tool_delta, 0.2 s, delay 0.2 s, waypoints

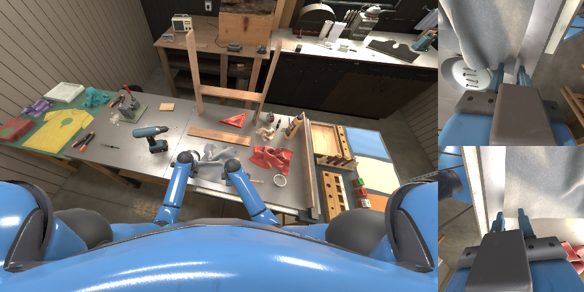R 57 842 280, -2 100 3, -4 -3 100, 31. L -157 846 330, 2 100 5, -26 6 -97, 31. Base. Head 0 58. Camera 968, 0 85 53, 100 0 0

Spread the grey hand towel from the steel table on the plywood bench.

R503495511497497530505 L501500509500500499503 B500500500 E503499
